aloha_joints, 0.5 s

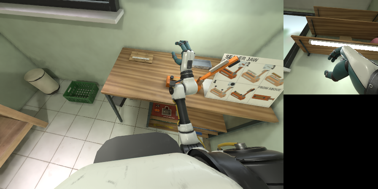R joints 5 10 112 15 9 14, 557 -251 1110, 97 25 -3, 10 -25 96, 37, tips 15 21 124, 24 73 125, 6 73 125, -10 40 66, -22 39 60. Torso joints 348. Base. Head -6 55. Camera 79 -11 1436, 54 -6 -84, -11 -99 0
[0.095, 0.176, 1.956, 0.257, 0.149, 0.252, 0.38, 0.015, 0.021, 0.124, 0.024, 0.073, 0.125, 0.006, 0.073, 0.125, -0.010, 0.040, 0.066, -0.022, 0.039, 0.060, 0.348, 0.000, 0.000, 0.000, -0.111, 0.965]

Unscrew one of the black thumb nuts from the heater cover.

[-0.022, 0.176, 2.022, -0.217, -0.261, 0.497, 0.39, 0.015, 0.020, 0.124, 0.024, 0.073, 0.125, 0.006, 0.073, 0.125, -0.010, 0.040, 0.066, -0.021, 0.039, 0.060, 0.348, 0.000, 0.000, 0.001, -0.111, 0.965]
